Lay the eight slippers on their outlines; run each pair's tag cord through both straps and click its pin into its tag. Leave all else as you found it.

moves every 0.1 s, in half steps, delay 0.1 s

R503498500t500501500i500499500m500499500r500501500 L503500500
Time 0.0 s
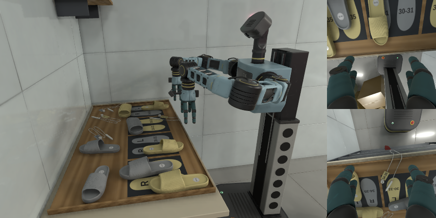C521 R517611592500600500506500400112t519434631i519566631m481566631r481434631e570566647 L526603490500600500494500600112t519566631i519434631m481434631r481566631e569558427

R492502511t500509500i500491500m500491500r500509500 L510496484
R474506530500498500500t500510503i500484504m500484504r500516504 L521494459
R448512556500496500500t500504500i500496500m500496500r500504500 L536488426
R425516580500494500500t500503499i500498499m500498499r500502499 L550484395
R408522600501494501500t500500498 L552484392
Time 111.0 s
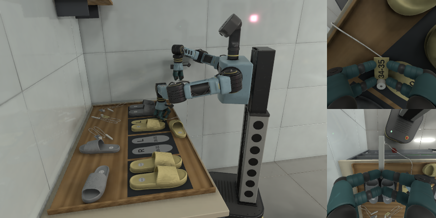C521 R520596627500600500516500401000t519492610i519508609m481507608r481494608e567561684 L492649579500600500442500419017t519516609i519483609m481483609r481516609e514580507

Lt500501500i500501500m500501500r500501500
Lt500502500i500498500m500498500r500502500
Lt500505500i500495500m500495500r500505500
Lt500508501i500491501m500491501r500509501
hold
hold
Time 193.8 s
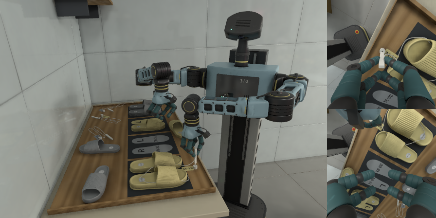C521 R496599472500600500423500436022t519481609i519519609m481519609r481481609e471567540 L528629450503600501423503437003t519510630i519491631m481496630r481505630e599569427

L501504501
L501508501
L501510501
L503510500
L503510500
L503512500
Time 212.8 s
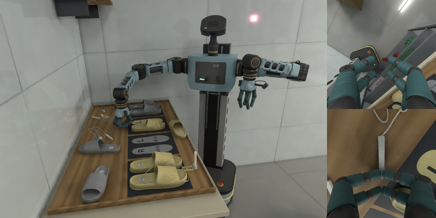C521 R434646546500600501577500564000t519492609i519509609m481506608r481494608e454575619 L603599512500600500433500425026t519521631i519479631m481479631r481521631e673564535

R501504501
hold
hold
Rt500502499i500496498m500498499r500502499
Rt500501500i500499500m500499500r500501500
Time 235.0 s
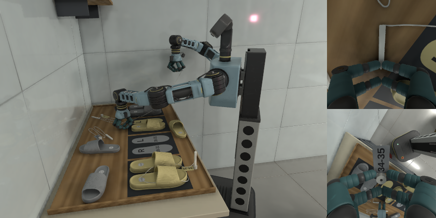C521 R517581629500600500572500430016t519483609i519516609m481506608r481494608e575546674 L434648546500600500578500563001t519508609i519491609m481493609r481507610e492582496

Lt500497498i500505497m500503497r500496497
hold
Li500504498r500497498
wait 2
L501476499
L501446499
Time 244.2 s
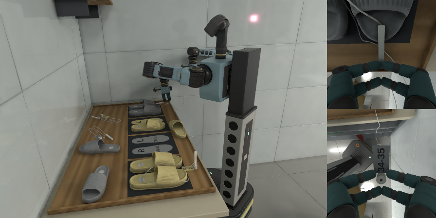C521 R550604661500600498487502599016t519483609i519516609m481506608r481494608e617562696 L499640639509600501486500599000t519508609i519491609m481493608r481506608e478562567

R501500499500498500500
hold
hold
R500498497
hold
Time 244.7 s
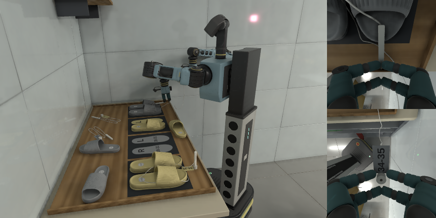C521 R550605661500600498485502599016t519483609i519516609m481506608r481494608e617562696 L499640639509600501486500599000t519508609i519491609m481493608r481506608e478562566

hold
L500498497
hold
hold
L500500497
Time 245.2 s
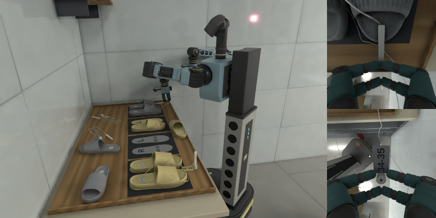C521 R550604661500600498485502599016t519483609i519516609m481506608r481494608e617562696 L499639639509600501486500599000t519508609i519491609m481493608r481506608e478562566

hold
hold
hold
L483500495
L465502493
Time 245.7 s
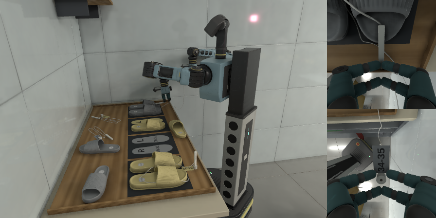C521 R550604661500600498485502599016t519483609i519516609m481506608r481494608e617562696 L499640639509600501486500599000t519508609i519491609m481493608r481506608e478562566

L446504489500504500500
L438504489500508500500
L440504489500510503500
L448506491500510506500
L466510492499508513500
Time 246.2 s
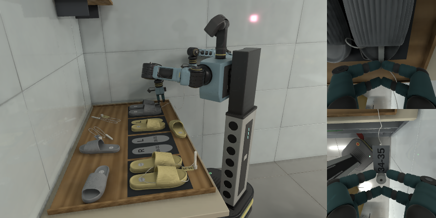C521 R550604661500600498485502599016t519483609i519516609m481506608r481494608e617562696 L489640637509600501489500599000t519508609i519491609m481493608r481506608e477564564

L480514495499508516500
L491510497500506514500
hold
hold
hold
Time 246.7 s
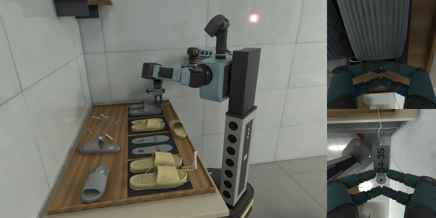C521 R550604661500600498485502599016t519483609i519516609m481506608r481494608e617562696 L484643637501600500494500600000t519508609i519491609m481493608r481506608e477564564

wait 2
Lt500499499i500502498m500501499r500499499
Lt500501500i500500499m500501500r500501500
Lt500502500i500498500m500498500r500502500
Lt500505500i500495500m500495500r500504500
Lt500508500i500493500m500492500r500508500
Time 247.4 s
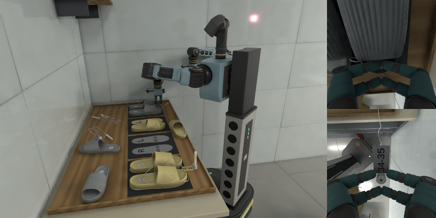C521 R550604661500600498485502599016t519483609i519516609m481506608r481494608e617562696 L484643637501600500494500600001t519508609i519491609m481493608r481507609e477564564

Lr500508500
Lm500495501
hold
hold
hold
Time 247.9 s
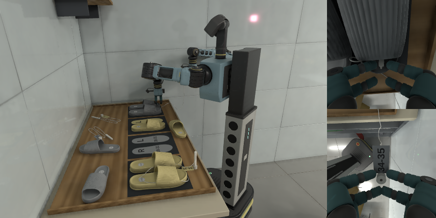C521 R550604661500600498485502599016t519483609i519516609m481506608r481494608e617562696 L484643637501600500494500600016t519516609i519484609m481485609r481516609e477564564

R484512487 L501472499
R464526479501500499500 L500442497e501468496
R436546465503500497500 L487402496500498500500
R415560453501500496500e394510486 L467382491
R399570443503500494500 L425392485500496500500
R392576439501500496500 L387420479500494503500
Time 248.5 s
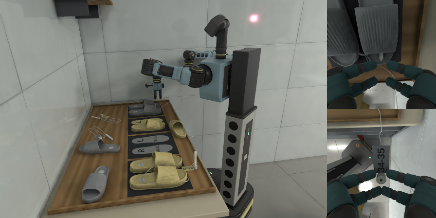C521 R541611657502600499485502599016t519483609i519516609m481506608r481494608e606563695 L482630636500600501493500600016t519516609i519484609m481484609r481516609e477557561

R389578439501500496500 L358452474500492503500
R390580441501500496500 L345470472501492504500
R397574445503500497500 L343482472501492504500
R409570450501500499500 L351486472501492504500
R425562463 L377490475501492504500
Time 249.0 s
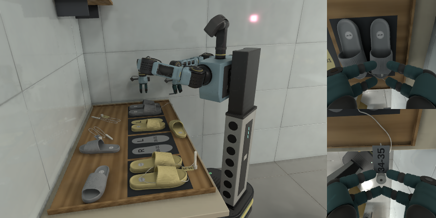C521 R518627645507600500485501599016t519483609i519516609m481506608r481494608e579569685 L454618632499600501489499599016t519516609i519484609m481484609r481516609e476556558

R440556475501500501500 L409492481
R455548486 L448494491
R466542492 L477498495
R479528496
hold
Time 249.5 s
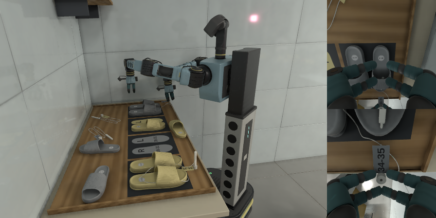C521 R505639639509600501485501599016t519483609i519516609m481506608r481494608e568574675 L435617629499600502485498599016t519516609i519484609m481484609r481516609e477558562

hold
hold
hold
hold
L503498500
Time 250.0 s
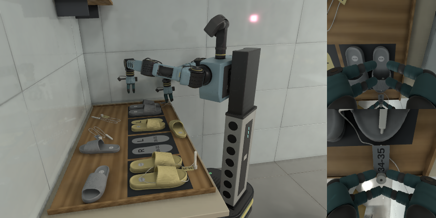C521 R504641639508600501485501599016t519483609i519516609m481506608r481494608e567575674 L435617629498600502485498599016t519516609i519484609m481484609r481516609e477558562

L504498501
hold
hold
L506498500
hold
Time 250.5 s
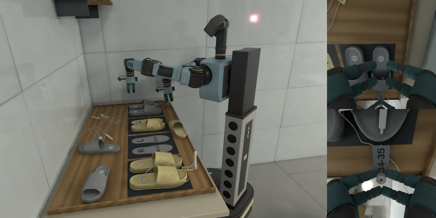C521 R504641639508600501485501599016t519483609i519516609m481506608r481494608e567575674 L435617629498600502485498599016t519516609i519484609m481484609r481516609e477558562

hold
hold
hold
hold
hold
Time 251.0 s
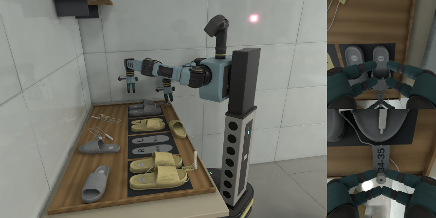C521 R504641639508600501485501599016t519483609i519516609m481506608r481494608e567575674 L435617629498600502485498599016t519516609i519484609m481484609r481516609e477558562

hold
hold
hold
R491504497500500503500
R482508496497500506500
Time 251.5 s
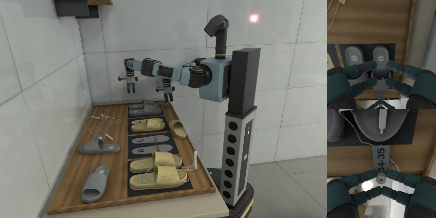C521 R504641639508600501485501599016t519483609i519516609m481506608r481494608e567575674 L435617629498600502485498599016t519516609i519484609m481484609r481516609e477558562

R472510495
R467506496499498504500
R466502495
R469500495500500503500
R479500496
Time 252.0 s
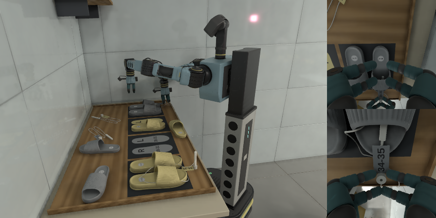C521 R497642638505600500484501599016t519483609i519516609m481506608r481494608e564576670 L435617629498600502485498599016t519516609i519484609m481484609r481516609e477558562

hold
hold
hold
R503498500
hold
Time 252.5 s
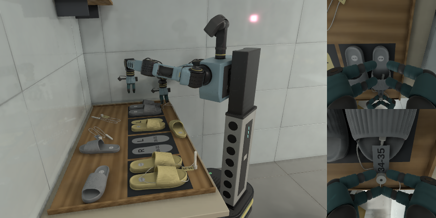C521 R495642638505600499485501599016t519483609i519516609m481506608r481494608e562577668 L435617629498600502485498599016t519516609i519484609m481484609r481516609e477558562

hold
hold
hold
hold
hold
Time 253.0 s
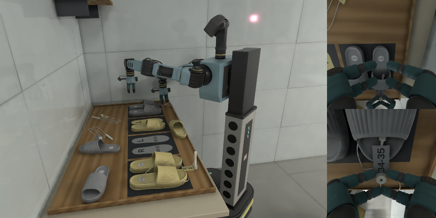C521 R495642638505600499485501599016t519483609i519516609m481506608r481494608e562577668 L435617629498600502485498599016t519516609i519484609m481484609r481516609e477558562

hold
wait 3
R490498502
R477498503
R469498503
R469498503
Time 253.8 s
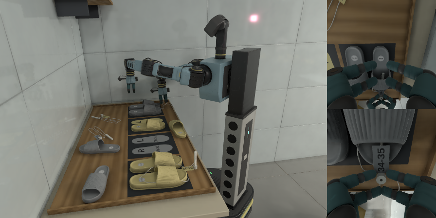C521 R492642638505600499485501599016t519483609i519516609m481506608r481494608e561577667 L435617629498600502485498599016t519516609i519484609m481484609r481516609e477558562

R479498502
hold
hold
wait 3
R503500500500498500500
hold
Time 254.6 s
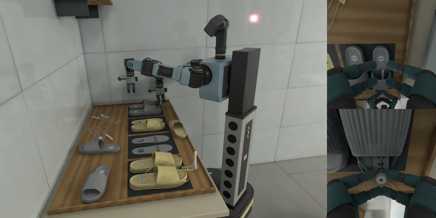C521 R488642639505600499485501599016t519483609i519516609m481506608r481494608e558577663 L435617629498600502485498599016t519516609i519484609m481484609r481516609e477558562

R494500497
R482498496
R472498495
R469500495
R476500496501500501500
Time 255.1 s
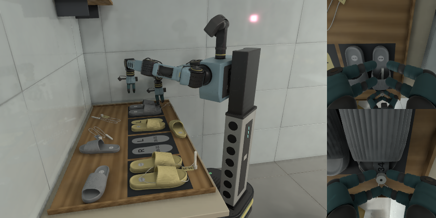C521 R486642638505600499484501599016t519483609i519516609m481506608r481494608e556577659 L435617629498600502485498599016t519516609i519484609m481484609r481516609e477558562

hold
hold
hold
hold
hold
R530496504 L521518504500498500500i500499500m500499500r500501500
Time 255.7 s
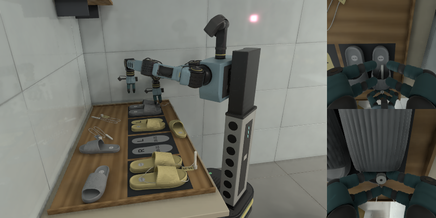C521 R482642638505600500484501599016t519483609i519516609m481506608r481494608e554577654 L435617629498600502485498599016t519516609i519484609m481484609r481516609e477558562

R561494506 L540542511499498499500
R589494500 L560572516497498497500
R600496486500500503500 L568590519497498497500
R587502454499500504500 L555602512497498497500
R567510428499498507500 L534598505
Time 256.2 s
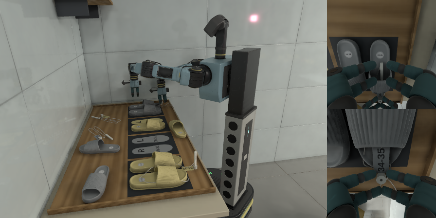C521 R493642638503600500484500599016t519483609i519516609m481506608r481494608e562576668 L443627631499600501484499599017t519516609i519483609m481484609r481517609e477562562

R542520429 L516580501
R525526446 L504558499
R512532470499500501500 L503532500
R507532487 L503514500
R504524496
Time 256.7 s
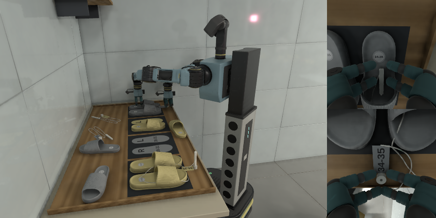C521 R502646626500600500483500599016t519483609i519516609m481506608r481494608e564578670 L447643632500600500483500599017t519516609i519483609m481484609r481517609e477569564

hold
hold
hold
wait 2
Rt500502499i500496498m500498499r500502499 Lt500495500i500505500m500505500r500495500
Rt500501500i500501500m500499500r500499500
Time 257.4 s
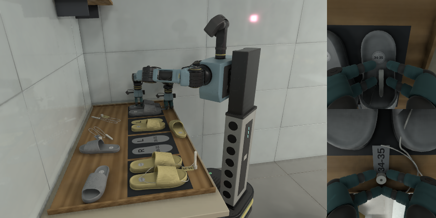C521 R502649625500600500483500599016t519483609i519516609m481506608r481494608e564580670 L447643632500600500483500599017t519516609i519483609m481484609r481517609e477569564

Rt500498500i500502500m500502500r500498500 Lt500495500i500505500m500505500
Rt500495500i500505500m500504500r500496500 Lt500495500i500505500m500505500r500495500
Rt500490501i500509501m500516500r500485500 Lt500495500i500505500m500505500r500495500
Rt500492502i500508502m500518502r500483502 Lt500495500i500505500m500505500r500495500
Rt500494501i500506501r500485502 Lt500495500i500505500m500503500r500498500
